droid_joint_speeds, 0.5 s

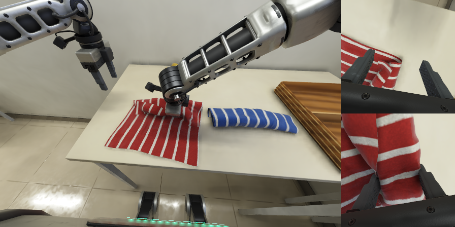R joints 117 4 -125 106 -101 60 22, 451 -2 45, 47 -6 -88, 88 -11 47, 59. L joints 98 48 -86 88 -85 100 -51, 489 260 141, -1 0 -100, 100 -3 -1, 76. Torso joints 315. Base. Head 3 49. Camera 118 4 385, 66 3 -75, 5 -100 0

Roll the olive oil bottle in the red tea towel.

[0.05, -0.23, -0.15, 0.28, -0.67, 0.25, 0.71, 0.55, -0.01, -0.43, -0.02, -0.49, 0.09, 0.15, -0.04, 0.31, -0.002, 0.000, 0.000, 0.000, 0.00, 0.00]
